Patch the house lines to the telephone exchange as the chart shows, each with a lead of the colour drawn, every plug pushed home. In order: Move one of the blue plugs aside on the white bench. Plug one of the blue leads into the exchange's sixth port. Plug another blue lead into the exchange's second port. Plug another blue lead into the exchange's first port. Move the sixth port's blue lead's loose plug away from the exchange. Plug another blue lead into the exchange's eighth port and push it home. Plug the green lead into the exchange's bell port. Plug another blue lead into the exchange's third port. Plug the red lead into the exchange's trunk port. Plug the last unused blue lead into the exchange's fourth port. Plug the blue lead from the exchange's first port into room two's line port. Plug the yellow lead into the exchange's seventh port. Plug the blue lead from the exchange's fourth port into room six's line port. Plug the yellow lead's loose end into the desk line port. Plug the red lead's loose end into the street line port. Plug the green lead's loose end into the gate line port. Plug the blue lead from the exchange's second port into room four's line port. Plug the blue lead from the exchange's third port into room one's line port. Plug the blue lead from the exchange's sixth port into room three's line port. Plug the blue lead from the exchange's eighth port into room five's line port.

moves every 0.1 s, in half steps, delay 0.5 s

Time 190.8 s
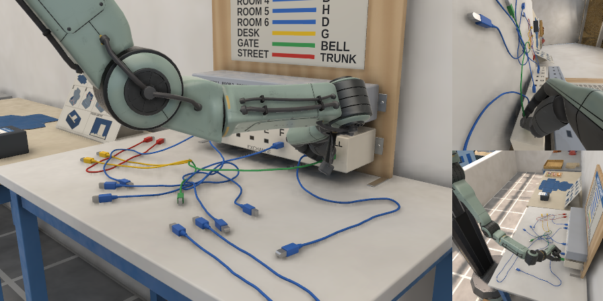C516 R551575491549565559428492569000t520548648i523567650m508554575r487552568e471523404

hold
hold
R502502504t504533485i506467483m500499501r500499501
R502500502t502514494i502485493m500498504r500498505
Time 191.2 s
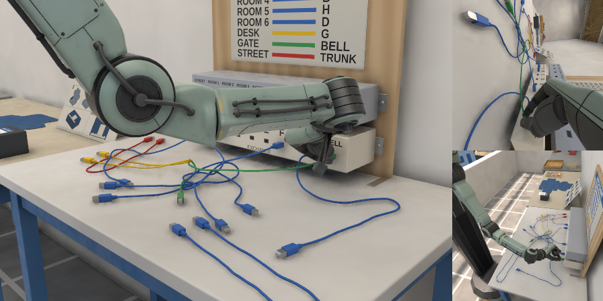C516 R550575491551565556431493572000t520548648i523567650m508554575r487552568e468526403

R502500502t500492500i499506499m500500507r500499507
R500500502t500484501i498513500m500499508r500498509
R500500500t500484501i498515501r500498508
R498498496m499500503
R491484491t500497500i499503500m499500503
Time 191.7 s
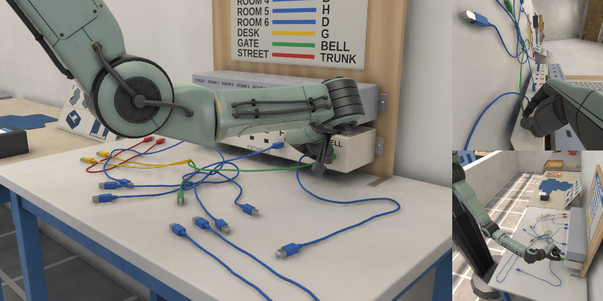C516 R550575491551564557431492572000t520548648i522567650m508554576r487552568e467526403

R483468486i500499500
R478460484498500502500m500500503
R470460483497500506500t500501500m500500503
R459468490495502512500
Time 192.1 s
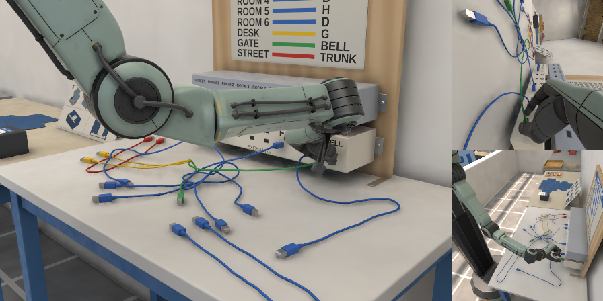C516 R550575491552564557431492572014t519533649i520580650m508552585r487548579e467526403

R444482498490504519500
R425496506485506529500
R406506512480508538500
R394512515477510544500
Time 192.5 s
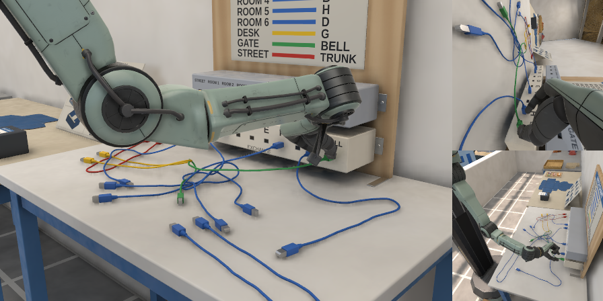C516 R546568488551565556431492572016t519532649i520581650m508552588r487548580e462529400

R390514513477510548500
R391516509477512550500
R393516507475512548500
R389518505475512548500
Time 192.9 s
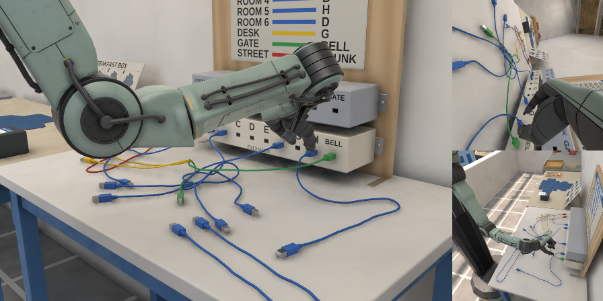C516 R534565487543576549435488575015t519532649i520580650m508552589r487548580e457531399

R389520503475512550500
R389520501473512549500
R392522497471514549500
R392524495471516547500
